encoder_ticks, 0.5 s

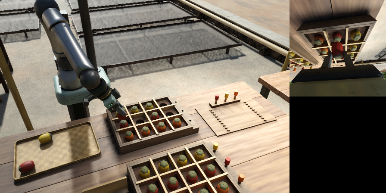R joints 17 25 30 109 26 46 85, 516 174 135, 1 52 -85, -100 5 2, 36. Torso joints 467. Base. Camera 1307 -20 802, -75 29 -59, 37 93 -1
2239,2335,2384,3283,2346,2573,3015,36,467,0,0,2048

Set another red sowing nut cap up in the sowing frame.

2267,2430,2489,3300,2510,2477,2871,30,467,0,0,2048
